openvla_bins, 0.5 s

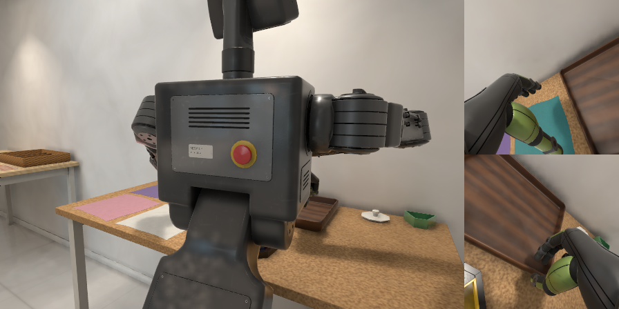R 228 165 923, -1 100 7, 58 -6 81, 23, tips 15 28 125, 23 65 126, 6 66 125, -10 40 66, -22 39 60. L 41 12 1138, -1 99 14, -40 13 -91, 96, tips 15 12 123, 21 -106 124, 4 -106 125, -13 -107 122, -28 -104 102. Base. Camera 386, 1 -99 -14

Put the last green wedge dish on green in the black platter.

204 126 140 128 125 124 60 128 128 128 128 128 128 128 128 128 128 128 128 128 128 128 128 128 128 128 128 128 255 128 128 128 128 128 128 128 128 128 128 128 128 128 128 128 128 128 128
